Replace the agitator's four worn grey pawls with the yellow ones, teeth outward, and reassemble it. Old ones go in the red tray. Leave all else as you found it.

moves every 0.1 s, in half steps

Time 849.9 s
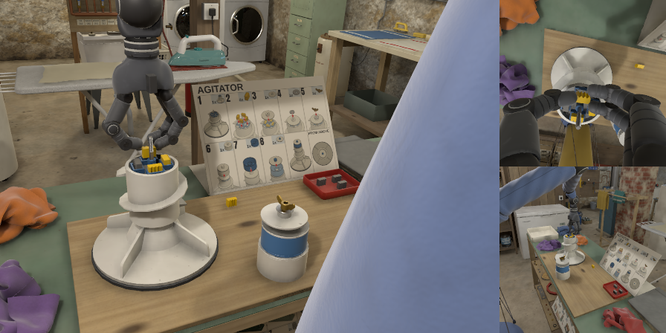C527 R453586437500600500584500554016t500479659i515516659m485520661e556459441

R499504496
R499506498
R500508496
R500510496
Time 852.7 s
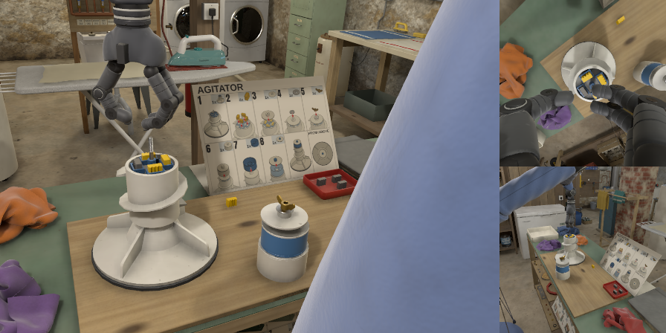C527 R451573432500600500595500470026t500474659i515523660m485524661e557457441

R494500479500590500500e492526514
R494502479498592501500e490526513
R491506478498590501500
R494514479500580500500e487526510
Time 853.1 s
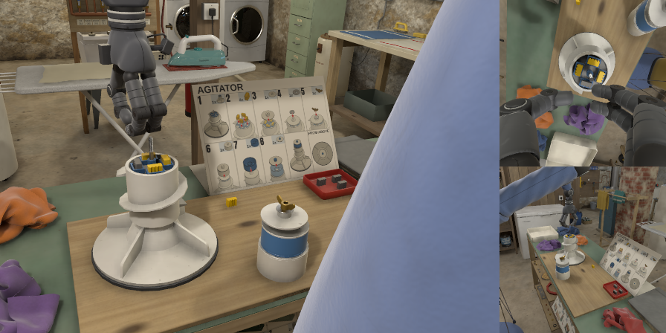C527 R449574428500600500556500417026t500474659i515523660m485524661e556462443

R496530484500558500500e486512501
R497544488500536500500e485506500
R498548494e487516505
R499542496
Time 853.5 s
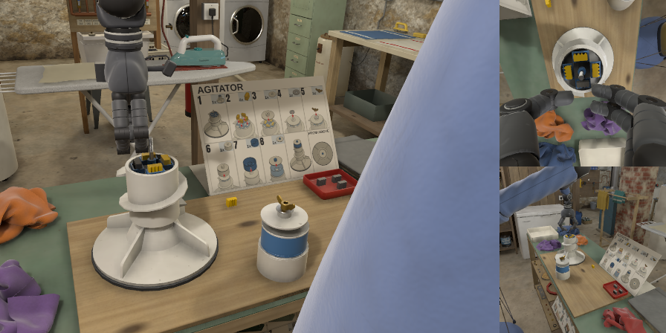C527 R449582426500600500528500404026t500474659i515523660m485524661e552464443

R499520498
R501502497
hold
R500496496500500500500
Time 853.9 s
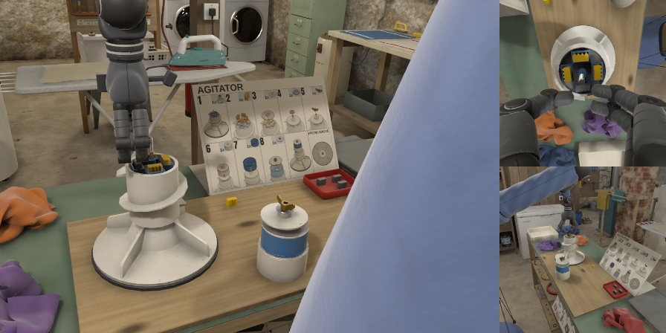C527 R449585426500600500529500404026t500474659i515523660m485524661e552466444

R500502496
R500512496
R503518497
R503518497
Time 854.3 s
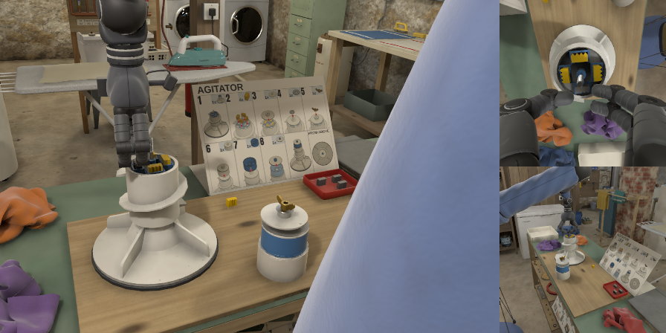C527 R449588426500600500529500404026t500474659i515523660m485524661e552467445

R500514496t500506499i500495500m500494499
hold
Rt500506500
Rt500499500i500499500m500499500
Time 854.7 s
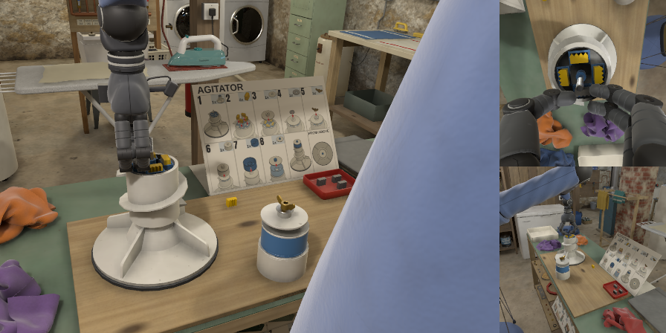C527 R449590426500600500529500404018t500478659i515519660m485519660e551469445

Rt500501499
Rt500502498i500498499m500499500
Rm500499499
Rt500503499i500497499m500498499
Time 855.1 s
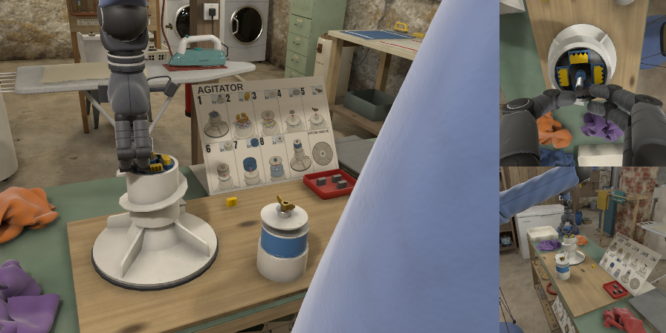C527 R449590426500600500529500404018t500478659i515519660m485518660e551469445

R501488497m500498499
R501468497
R501442497t500503499e511472489
R501418497i500496498m500499500e517458483
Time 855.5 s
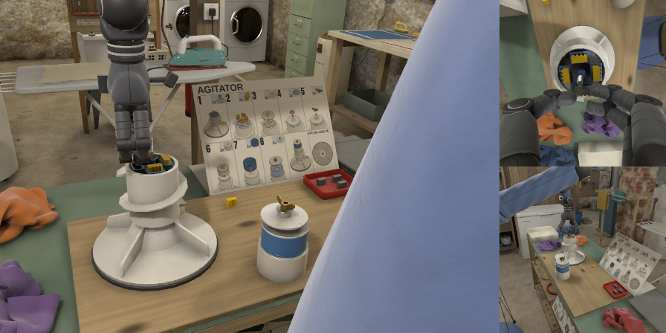C527 R449584426500600500529500404017t500479659i515519660m485516659e553465444

R512414504500496500500e526458483
R536430520500488500500t500503498e546466492
R563456540500478500500
R588482556499468498500
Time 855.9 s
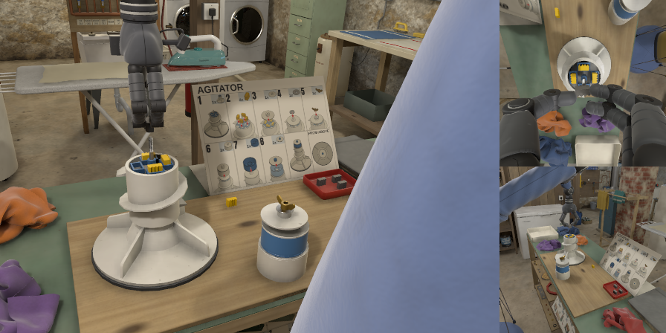C527 R457569431499600500537500407016t500479659i515520660m485516659e564457442

R605500564499462498500e600504514
R608516567502458499500e605510515
R607528563502458499500e598520515
R604540562501458497500e592530515
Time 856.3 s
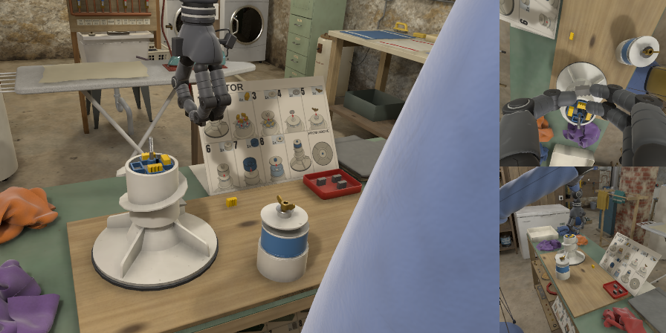C527 R477572444499600500560500420016t500479658i515520660m485516659e587459445

R600548562501458497500e587534513
R600552562501458497500e585536509
R599552560502458499500e585538508
R601554559502458499500e584540506
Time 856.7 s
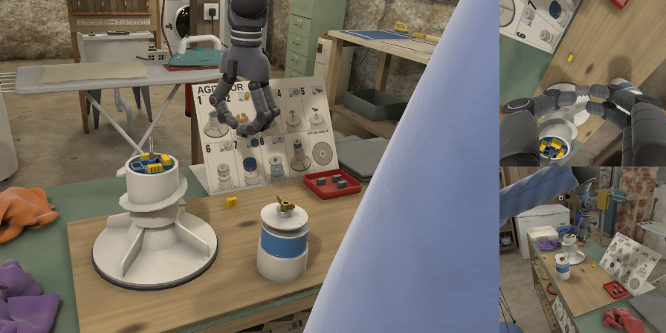C527 R499583458500600499582500443016t500479658i515520660m485516659e606466447

R601552559502458499500e581540503
R599552560502458499500e582562506
R600552562502458499500e584574506
R600556562502458499500
